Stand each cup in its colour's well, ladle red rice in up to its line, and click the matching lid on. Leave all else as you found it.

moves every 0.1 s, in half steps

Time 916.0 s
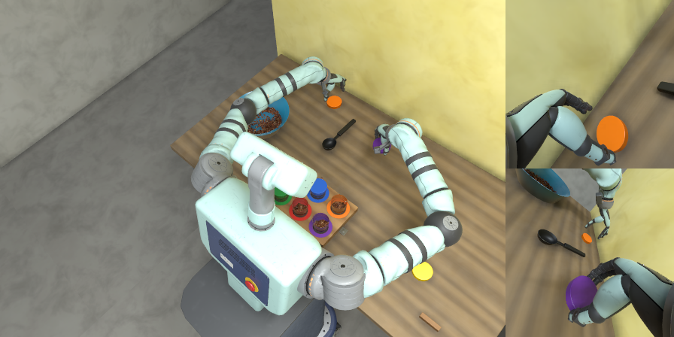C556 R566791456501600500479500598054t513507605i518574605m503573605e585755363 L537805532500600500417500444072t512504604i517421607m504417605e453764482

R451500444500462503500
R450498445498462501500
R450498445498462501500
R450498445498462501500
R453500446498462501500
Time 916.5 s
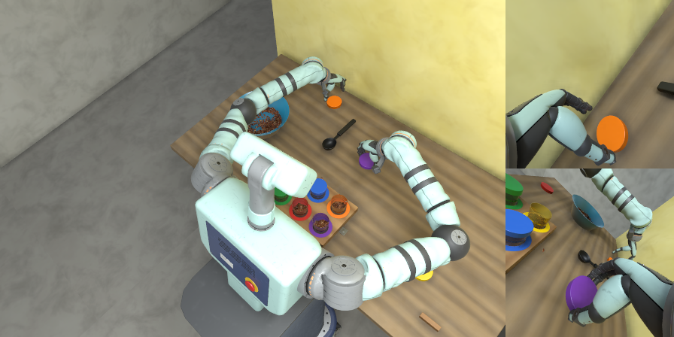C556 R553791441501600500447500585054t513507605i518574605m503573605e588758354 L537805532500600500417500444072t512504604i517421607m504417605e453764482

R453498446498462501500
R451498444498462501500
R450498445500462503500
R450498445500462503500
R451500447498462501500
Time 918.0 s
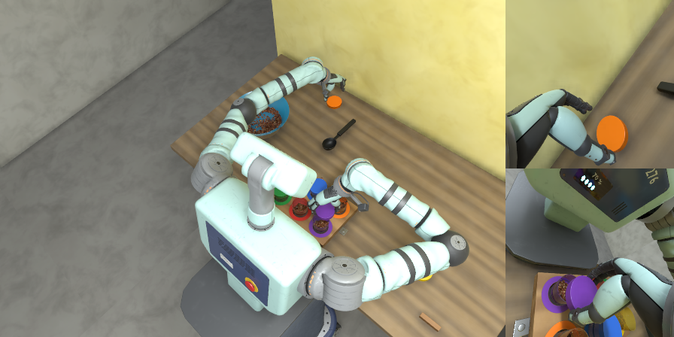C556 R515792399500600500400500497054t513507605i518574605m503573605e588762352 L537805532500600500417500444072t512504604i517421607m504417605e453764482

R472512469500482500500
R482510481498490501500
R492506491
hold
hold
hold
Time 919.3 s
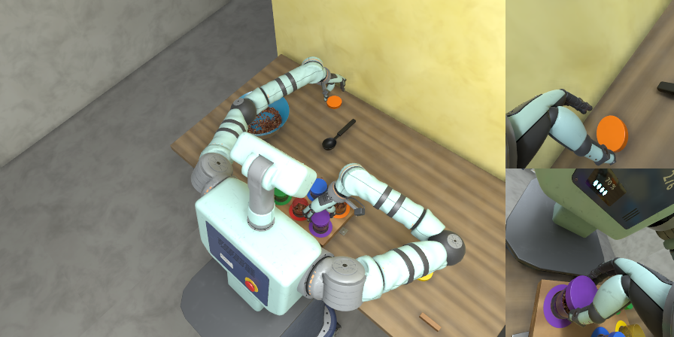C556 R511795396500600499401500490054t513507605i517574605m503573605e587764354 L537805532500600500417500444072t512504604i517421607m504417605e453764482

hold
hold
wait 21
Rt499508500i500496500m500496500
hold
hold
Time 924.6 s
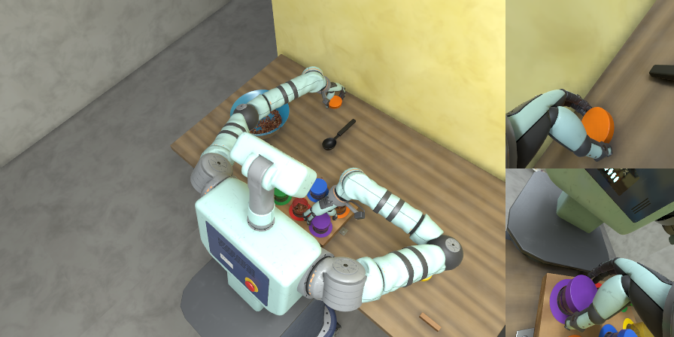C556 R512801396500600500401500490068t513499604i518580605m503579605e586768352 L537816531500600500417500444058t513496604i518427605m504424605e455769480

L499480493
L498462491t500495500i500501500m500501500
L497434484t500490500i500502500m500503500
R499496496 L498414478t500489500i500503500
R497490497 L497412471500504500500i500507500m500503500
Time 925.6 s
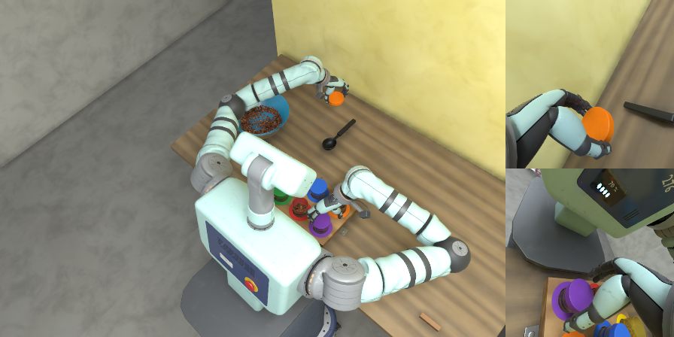C556 R517794394500600500400500495074t513496604i518583605m503582605e589764348 L535791512500600501407500464054t513494604i518428605m504427605e444760484

R573480456500522500500 L494498417500538500500
R589490450500528500500 L494498417498538501500
R593498447498528501500 L494498417497538500500
R593500447497528500500 L494498417497538500500
R592498448499530498500 L492500418498538501500
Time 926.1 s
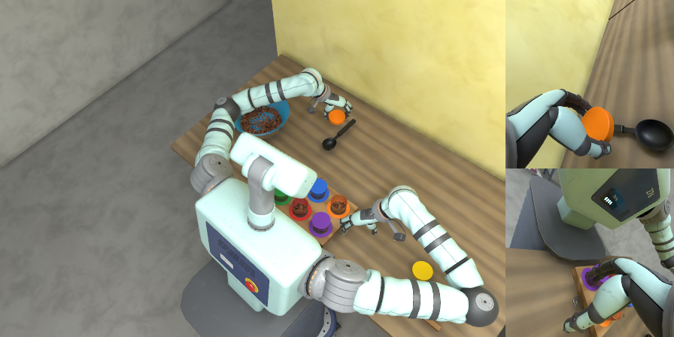C556 R541792380499600500402499521074t513496604i518583605m503582605e592756315 L534791490500600501400500499054t513494604i518428605m504427605e439763484

R593498447499530498500 L491500420498538501500
R593498447499530498500 L492498421497538500500
R595498448499530498500 L494498420497538500500
R595500448499530498500 L492500418498538501500
R593500449499528498500 L492498418498538501500
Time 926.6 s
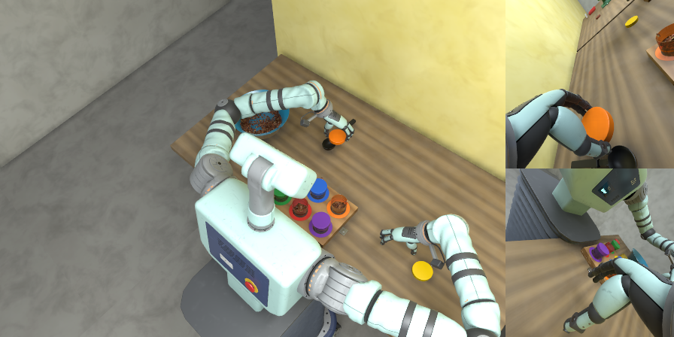C556 R567792366499600500412499547074t513496604i518583605m503582605e582739288 L532791468500600501406499534054t513494604i518428605m504427605e440765484

R584508451499526498500 L494498420499538498500
R574520458499522498500 L492498421499536498500
R556538467499514498500 L492498421498536501500
R536550478500508497500 L492498421498538501500
R520546486 L494496420498538501500
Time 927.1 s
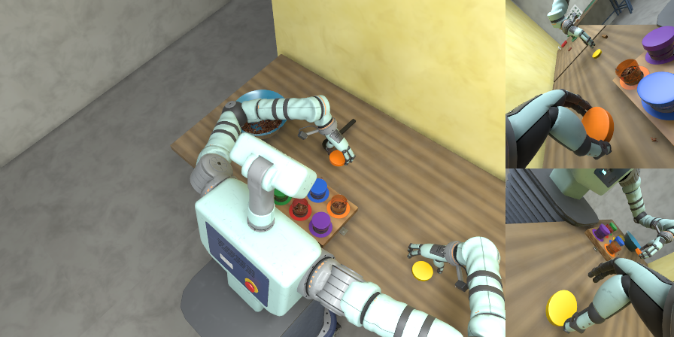C556 R583802358500600500420500560074t513496604i518583605m503582605e577733283 L530791446500600500423500564054t513494604i518428605m504427605e446767483

R509532492 L492496421498536501500
R502514496 L491496422499536498500
R497502500500500500500 L489498421499536498500
L491498422500536500500
L492498424498536501500
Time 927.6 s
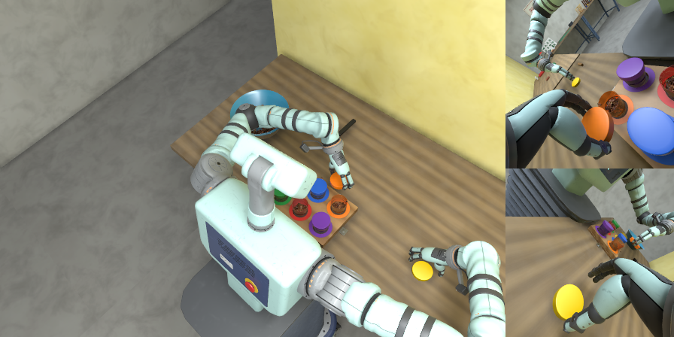C556 R584805357500600500420500560074t513496604i518583605m503582605e578736283 L529791424500600501450499587054t513494604i518428605m504427605e457768480

L493502428498534501500
L493508438499528498500
L493512457499518498500
L494512474500510500500
hold
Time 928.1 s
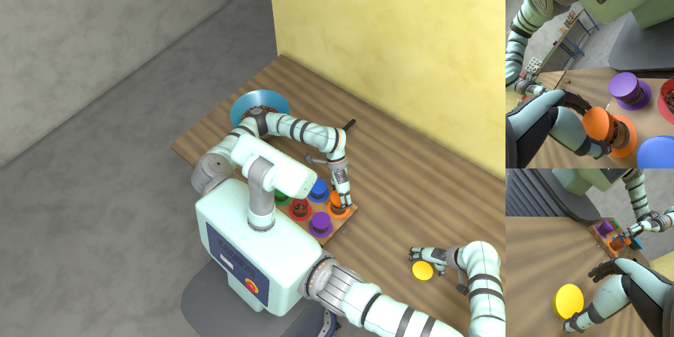C556 R584805357500600500420500560074t513496604i518583605m503582605e578736283 L528794412500600501467499595054t513494604i518428605m504427605e466770475

L497500497
hold
hold
Lt502491500i499508500
R496496498
L497498503
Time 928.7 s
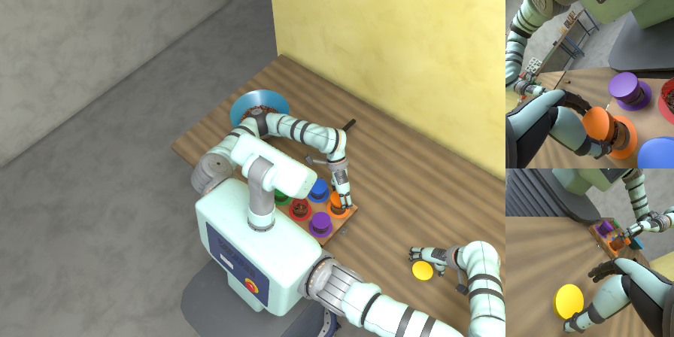C556 R584805357500600500420500560074t513496604i518583605m503582605e578735283 L528795412500600500467500594054t514494605i518428605m504427605e466771475

L495498504
hold
hold
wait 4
Lt499491500
hold
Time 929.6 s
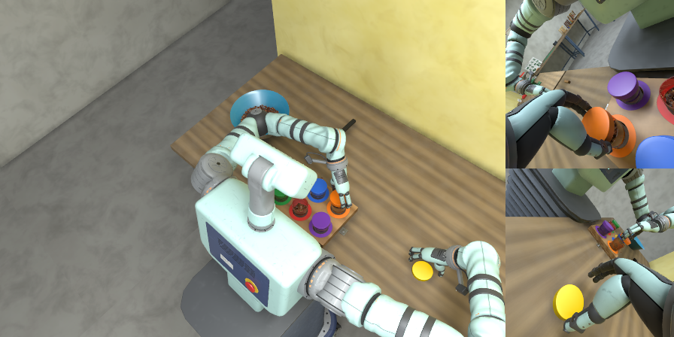C556 R584805357500600500420500560074t513496604i518583605m503582605e578735283 L528795412500600500467500594054t513494605i517428605m504428605e465771475

hold
hold
hold
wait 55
L502506496506500511500
L504514492515500521500
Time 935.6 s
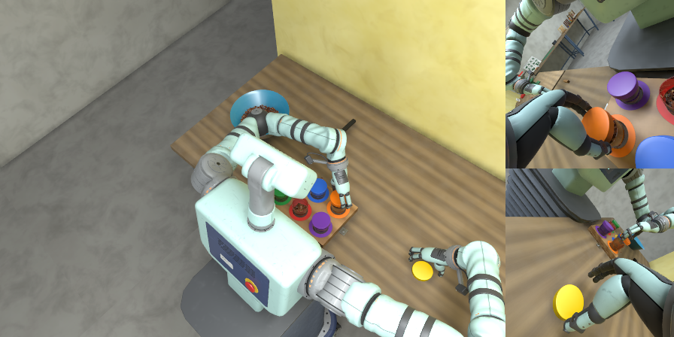C556 R584805357500600500420500560074t513496604i518583605m503582605e578735283 L528796412496600502467497594054t513494605i517428605m504428605e467770475

L505514493515500519500
L502510496510500512500
L497506500
L494502502
L493500504
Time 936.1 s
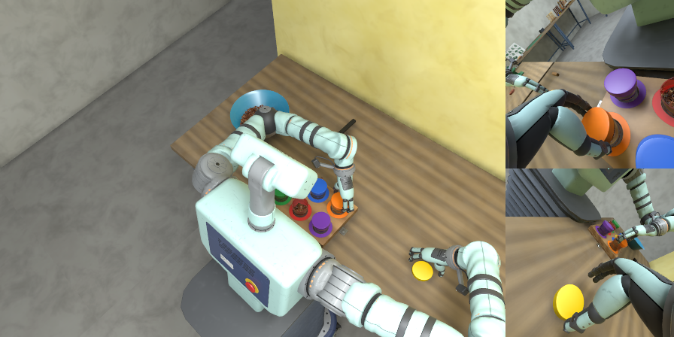C556 R584805357500600500420500560074t513496604i518583605m503582605e578735283 L528799411486599510468486594054t513494605i517428605m504428605e472766473

L494498502t502490500i500507500m500501500
L494502502495500494500
L494506502491500486500
L494508502488500482500
L494508502486500480500t500493500i500506500e465550498
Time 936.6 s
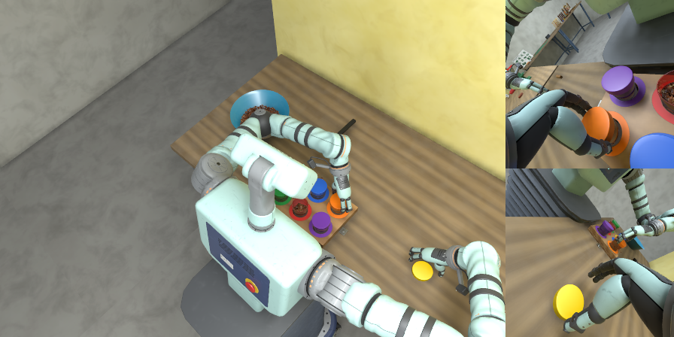C556 R584805357500600500420500560074t513496604i518583605m503582605e578735283 L528801412495600504467494594054t514494605i518428605m504427605e467772474

Lt500498500i500502500m500501500e476536496
L497500500497500497500t500501500i500499500m500499500
Lt500501500i500499500m500498500
Lt500502500i500498500m500497500
Lt500502500i500497500m500497500
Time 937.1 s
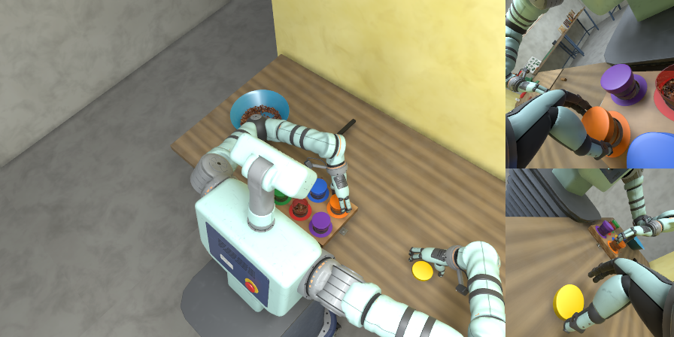C556 R584805357500600500420500560074t513496604i518583605m503582605e578735283 L528801412500600500467500594058t514496605i518426605m504426605e464776473

Lt500505500i500495500m500495500
R497496500
Lt499503500i500497500
hold
L497496500
L497490500
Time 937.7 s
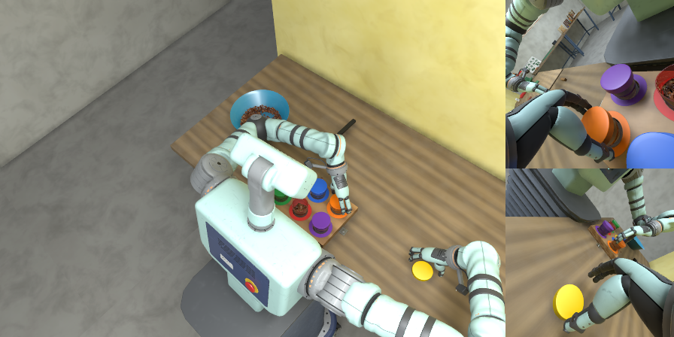C556 R584805357500600500420500560074t513496604i518583605m503582605e578735283 L528801412500600500467500594067t513501605i518421605m504421605e464776473

L497480500
L496472501
L494464508500498500500
L486454524500492500500
L476448543499486498500
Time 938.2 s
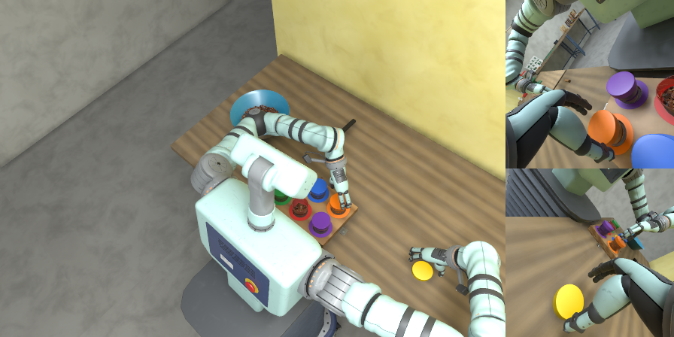C556 R584805357500600500420500560074t513496604i518583605m503582605e578735283 L526793414500600500465499593067t513501605i518420605m504421605e463770476

L462458565499476498500
L454470582500468500500
L450478590501464502500
L450480593500464503500
L450480593500464500500e398480511
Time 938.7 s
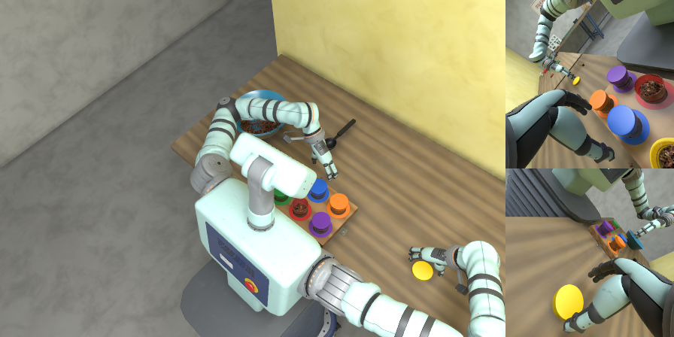C556 R584805357500600500420500560074t513496604i518583605m503582605e578735283 L515785436500600500439500579067t513501605i518420605m504421605e439762485

L450482593500462500500e400480502
L450482593501462502500e404472496
L450480593501464502500
L450482593500464500500
L450482593500462500500
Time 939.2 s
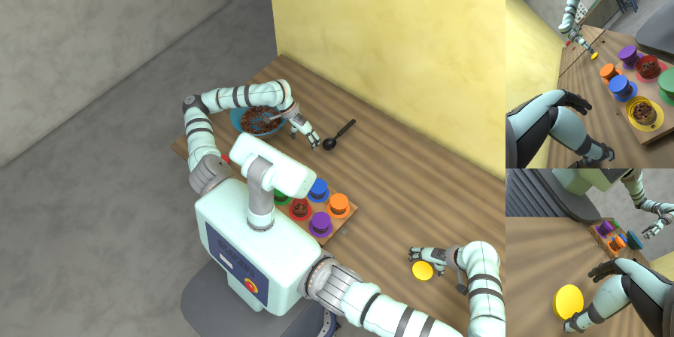C556 R584805357500600500420500560074t513496604i518583605m503582605e578735283 L502781462500600499415501553067t513501605i518420605m504421605e412754483

L450482593501462502500
L450482593501462502500
L450480593501462502500
L450480590501464502500
L452482586503466500500
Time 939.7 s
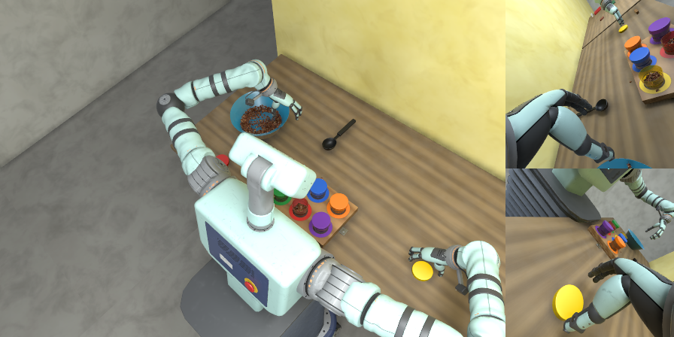C556 R584805357500600500420500560074t513496604i518583605m503582605e578736283 L488776488500600499402500520067t513501605i518420605m504421605e396742476

L455484581503468500500
L467486561500474500500
L478492539500482500500
L488494517
L495496504
